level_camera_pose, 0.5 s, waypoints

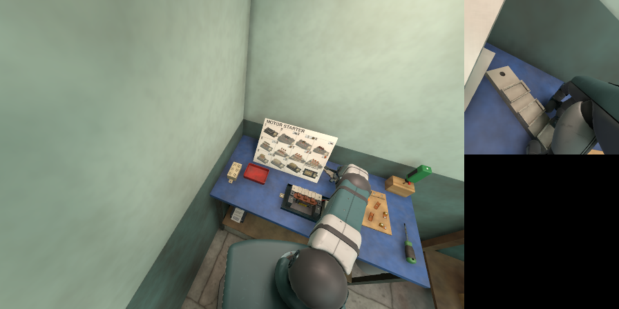R 649 960 583, -5 100 5, 73 0 68, 30, tips 16 16 107, 16 79 108, 6 43 75. Base. Camera 956, 0 78 63, 100 0 0
R662740396495600505573500568030t500500500i500500500m500500500 B500500500

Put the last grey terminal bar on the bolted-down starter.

R662740396495600505573500568020t501507499i501491500
